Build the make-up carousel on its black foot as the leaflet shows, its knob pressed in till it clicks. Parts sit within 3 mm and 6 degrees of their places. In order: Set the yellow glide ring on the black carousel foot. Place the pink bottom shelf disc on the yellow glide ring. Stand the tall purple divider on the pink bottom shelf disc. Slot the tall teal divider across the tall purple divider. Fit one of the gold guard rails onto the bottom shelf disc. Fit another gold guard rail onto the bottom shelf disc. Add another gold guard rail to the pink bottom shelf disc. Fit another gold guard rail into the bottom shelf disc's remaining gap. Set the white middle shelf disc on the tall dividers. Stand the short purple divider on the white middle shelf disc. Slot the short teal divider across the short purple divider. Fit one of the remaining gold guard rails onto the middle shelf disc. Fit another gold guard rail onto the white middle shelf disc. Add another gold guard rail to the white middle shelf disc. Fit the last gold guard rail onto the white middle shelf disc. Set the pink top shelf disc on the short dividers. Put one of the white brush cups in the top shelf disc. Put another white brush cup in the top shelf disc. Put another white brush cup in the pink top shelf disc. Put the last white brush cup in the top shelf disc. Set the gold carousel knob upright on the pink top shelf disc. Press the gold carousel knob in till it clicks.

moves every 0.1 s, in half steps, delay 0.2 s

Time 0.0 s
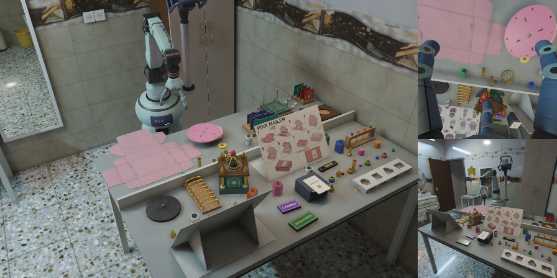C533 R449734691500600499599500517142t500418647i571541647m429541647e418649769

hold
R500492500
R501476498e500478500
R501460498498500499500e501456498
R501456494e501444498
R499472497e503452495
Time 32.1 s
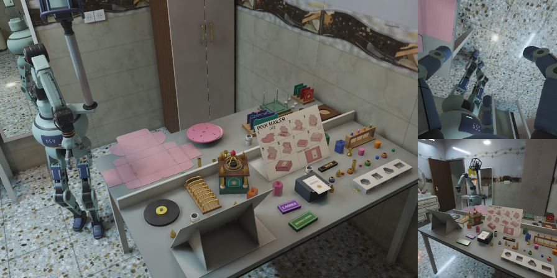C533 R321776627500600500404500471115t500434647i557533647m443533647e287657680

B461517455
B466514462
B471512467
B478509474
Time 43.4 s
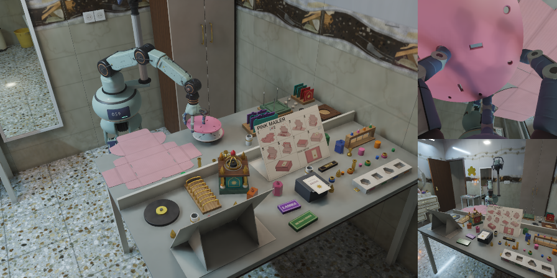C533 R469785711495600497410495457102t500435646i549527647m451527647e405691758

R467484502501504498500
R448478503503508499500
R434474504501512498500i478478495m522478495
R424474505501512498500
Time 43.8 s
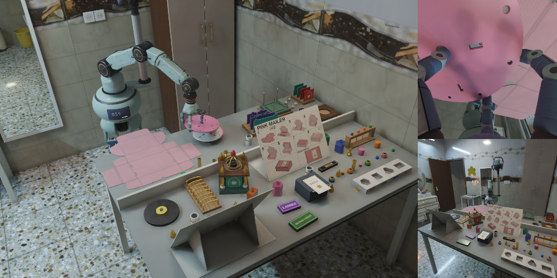C533 R465783712495600498409495459102t500435646i549527647m451527647e403687758

R418476507501512498500
R419484505502514501500
R419486505502514501500i479478496m521478496
R426490505500512500500
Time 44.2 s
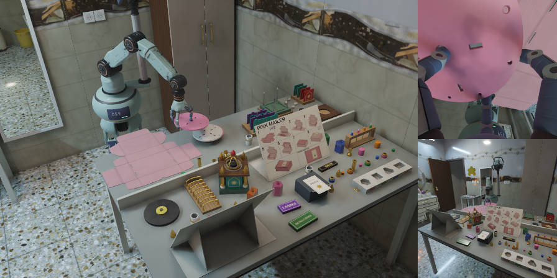C533 R448779712496600498405496468102t500435646i549527647m451527647e393673759

R431490505500510500500
R440492505502510501500
R448492503503508499500t500532498i480478496
R460492503501506498500
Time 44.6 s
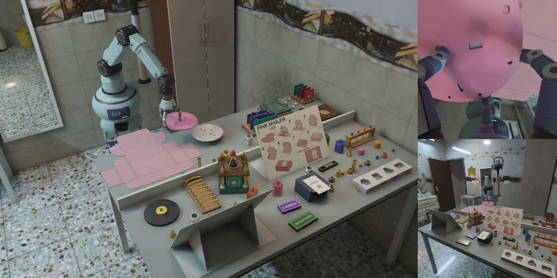C533 R431777713495600499403495477102t500434646i549527647m451527647e383663760

R465494501500506500500
R478496502i481477496m520478496
hold
hold
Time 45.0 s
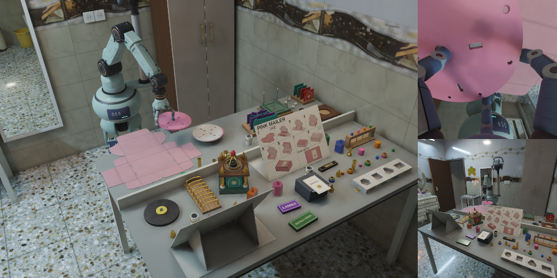C533 R423776714495600500402495482102t500435646i549527647m451527647e378659761

R500498500
B501499499
Ri481478496m519477496 B503495495
B506490491
B509486487
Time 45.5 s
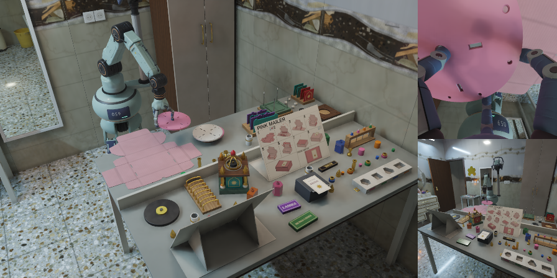C533 R422776713495600500402495482103t500434646i549526647m451527647e377659761

B511482483
B513477479
B515474476
B517471473
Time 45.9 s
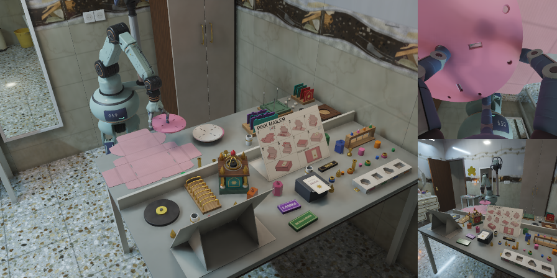C533 R414776705495600500401495486103t500434646i549526647m450526647e371659754

B519468471
B520466469
B521464466
B521464466
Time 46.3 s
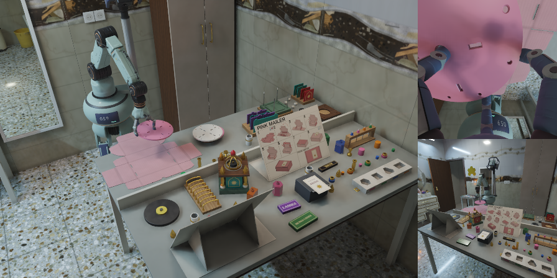C533 R395776689495600500400495494103t500434646i549526647m450526647e356659742

B521463466
B522462465
B522462465
B521463466
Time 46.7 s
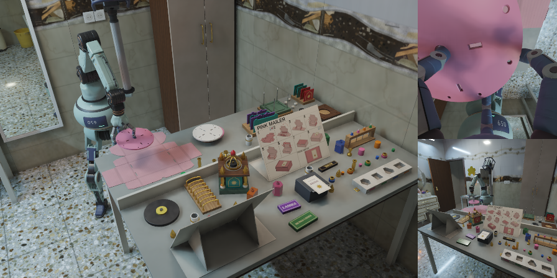C533 R369776671495600501400495504103t500434646i549526647m450526647e335659727

B520465468
B518469471
B517471472
B515474475
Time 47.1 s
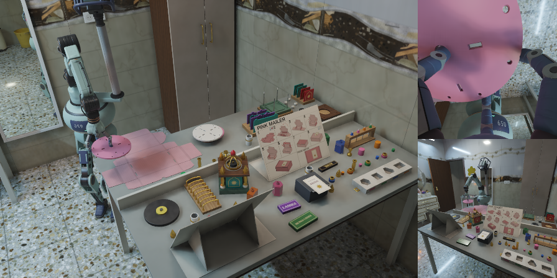C533 R340776655495600501401495515103t500434646i549526647m450526647e313659715

B514477479
B512480482
B509485486
B506489490
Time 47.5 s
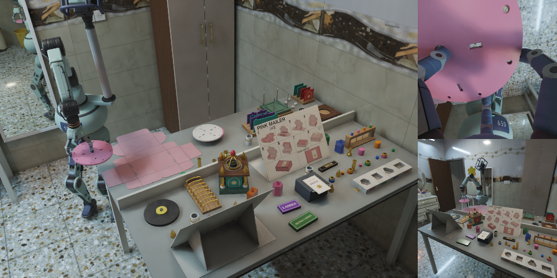C533 R319776646495600502403495522103t500434646i549526647m450526647e296659707

B504494494
B502498498
B504499504
B509497510
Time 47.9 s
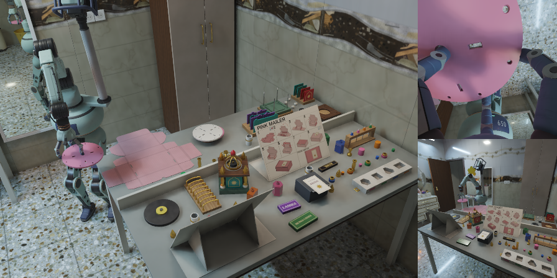C533 R309776642495600502403495526103t500434646i549526647m450526647e289659704

B516494516
B523492523
B529490529
B534489534
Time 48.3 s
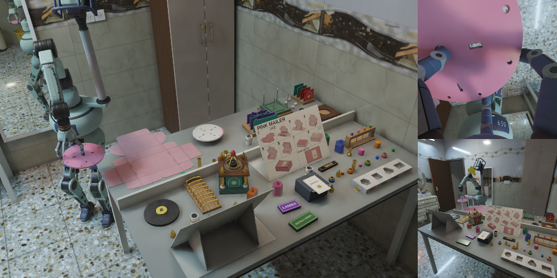C533 R311776641495600501403495523103t500434646i549526647m450526647e288659702

B539487539
B544486545
B549484550
B552484554
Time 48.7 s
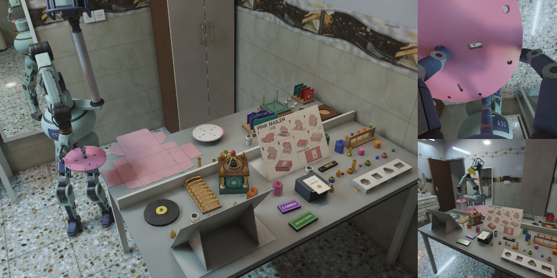C533 R316776632495600501401495513103t500434646i549526647m450526647e287659690

B557483558
B560482561
B564481564
B564481565
